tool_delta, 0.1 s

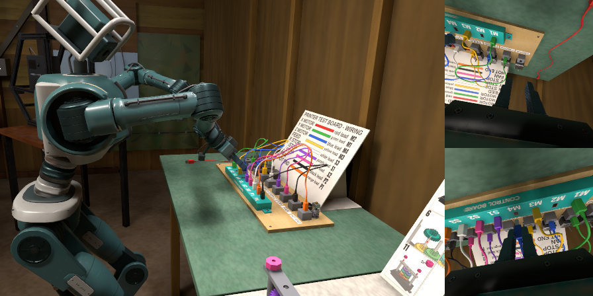R 86 380 1202, 68 71 18, -26 1 97, 13. L -24 270 1397, 68 71 18, -25 0 97, 26. Base. Camera 467, 1 25 97, 100 -3 0

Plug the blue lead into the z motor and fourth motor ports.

R509500506500500500487 L500500500
